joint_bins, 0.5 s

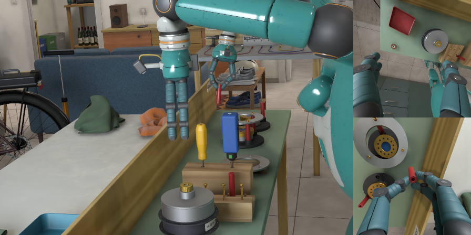R joints 61 107 -65 87 122 -68 -17, 407 -551 194, 20 21 -96, 97 12 23, 4, tips 0 -12 146, 12 13 148, -12 5 144. L joints 106 83 -81 82 -73 101 -67, 477 402 330, -1 0 -100, 0 -100 0, 126, tips 0 75 145, 12 -74 147, -12 -74 147. Torso joints 480. Base. Camera 385 1495 637, 9 -96 -26, -100 -7 -7

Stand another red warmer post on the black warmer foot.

90 136 98 93 185 171 93 0 128 127 128 128 129 128 128 129 129 128 128 128 128 128 128 128 255 128 128 128 128 128 128 128 128 128 128 128 128 128
